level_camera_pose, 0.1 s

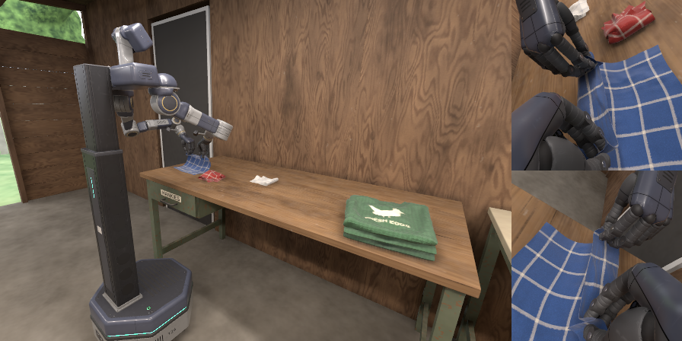R -354 342 1604, 0 100 0, -64 0 76, 0, tips 15 41 123, 21 56 125, 4 56 124, -12 51 122, -28 53 109. L -482 343 1704, 0 100 0, -90 0 44, 0, tips 16 -42 123, 21 -57 125, 4 -57 125, -12 -52 122, -28 -54 110. Base. Camera 1243, 1 26 97, 100 -2 0
R411586651500600500436500576000t500500500i500500500m500500500r500500500l500500500 L380586676500600500410500544000t500500500i500500500m500500500r500500500l500500500 B500500500

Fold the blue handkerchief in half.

R410586649500600500436500576000t501506498i500494498m500498499 L378586675500600500411500545000t500493497i499505499m500502499r500499500
